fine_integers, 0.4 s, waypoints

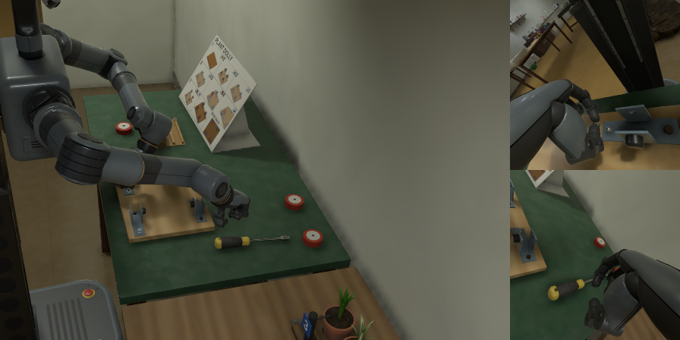R 493 -370 944, 1 0 -100, 87 49 1, 8, tips 17 29 107, 25 64 109, 6 44 75, -13 40 66. L 286 -34 851, 0 0 -100, 89 46 0, 0, tips 17 -34 107, 25 -55 109, 6 -45 64, -14 -43 57. Base. Camera 2 -1532 2022, 35 74 -58, 93 -37 9
49257,-37038,94350,15780,27094,37,783,1722,2931,10727,2548,6376,10927,560,4353,7465,-1313,4045,6629,28559,-3416,85138,16271,26856,26,0,1717,-3450,10742,2462,-5473,10914,560,-4491,6402,-1359,-4329,5687,0,0,0

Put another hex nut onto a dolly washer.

49234,-36971,94356,15935,27023,108,781,1718,2936,10726,2572,6377,10924,560,4353,7475,-1334,4069,6615,28594,-2784,84538,15976,26920,38,33,1822,-3947,10532,2463,-4986,10623,560,-4494,6435,-1348,-4332,5679,4,0,-5
